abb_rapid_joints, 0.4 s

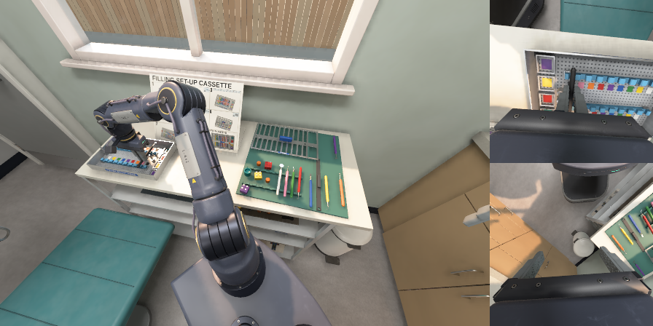R joints -16 13 10 76 -20 100 24, 413 -166 309, 0 0 -100, 0 100 0, 110. L joints 66 33 -59 73 39 72 -83, -25 708 48, 0 0 -100, -65 76 0, 9. Torso joints 413. Base. Head 52 52. Camera 18 61 620, 39 49 -78, 78 -62 0
T_ROB_R: MoveAbsJ [-16.0,12.8,10.5,76.5,-20.5,99.6,24.5], vmax, fine, tool0;
T_ROB_R: g_MoveTo 110.0;
T_ROB_L: MoveAbsJ [66.4,33.4,-58.8,72.7,39.0,71.6,-82.7], vmax, fine, tool0;
T_ROB_L: g_MoveTo 8.7;
Set_torso [413.3];
Set_base [0.0,0.0,0.0];
Set_head [51.5,51.6];

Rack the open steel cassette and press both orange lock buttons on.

T_ROB_L: MoveAbsJ [66.4,33.9,-58.4,73.1,39.2,70.8,-82.8], vmax, fine, tool0;
T_ROB_L: g_MoveTo 6.3;
Set_base [0.1,0.0,0.0];
